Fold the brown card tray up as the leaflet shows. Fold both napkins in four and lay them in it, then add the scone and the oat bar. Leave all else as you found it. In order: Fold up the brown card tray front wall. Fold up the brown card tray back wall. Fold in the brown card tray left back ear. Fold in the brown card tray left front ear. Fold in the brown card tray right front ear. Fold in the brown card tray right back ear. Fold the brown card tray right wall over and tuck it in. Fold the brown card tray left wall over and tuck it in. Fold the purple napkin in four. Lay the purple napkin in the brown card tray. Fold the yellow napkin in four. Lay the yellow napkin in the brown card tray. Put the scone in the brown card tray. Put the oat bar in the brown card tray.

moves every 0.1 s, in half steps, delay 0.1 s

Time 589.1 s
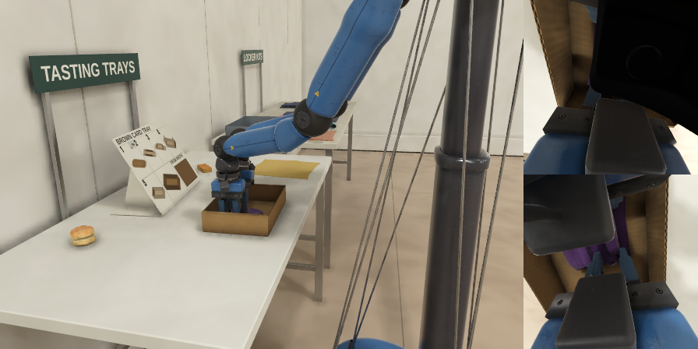C517 R477627580494596473403501524032e555542591 L473628559501600499597499478032e531541513

R482476504500500502500 L480476504500500502500
R488470503501500504494 L487470505501500504494
R502470500501500504500 L500470500501500504500
R509472496501500504500 L510474498501500504500
R509484496 L510484498
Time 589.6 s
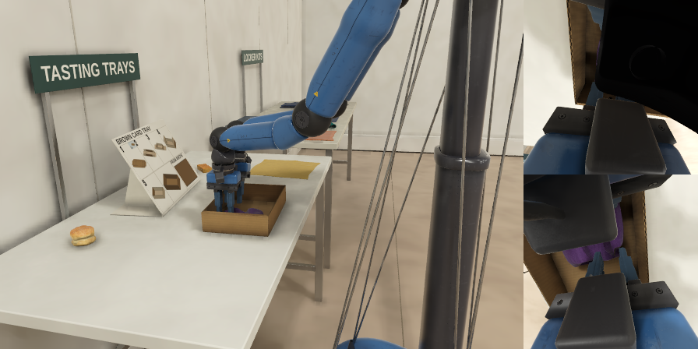C517 R475620580492596473403498524026e558543590 L471621559498600500597502478026e533542511

R504494499500500502500
hold
R498502500
hold
hold
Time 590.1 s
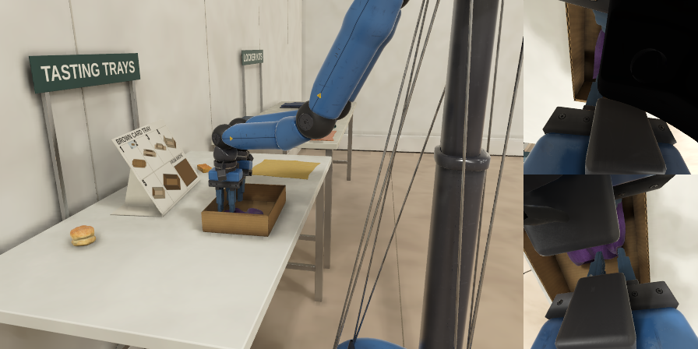C517 R476619580491596474403497524026e559544590 L471620559498600500597502478026e533542511

hold
hold
hold
R517506492508500500482 L518504496504500501482
R532514487515500501500 L533510491509500504500
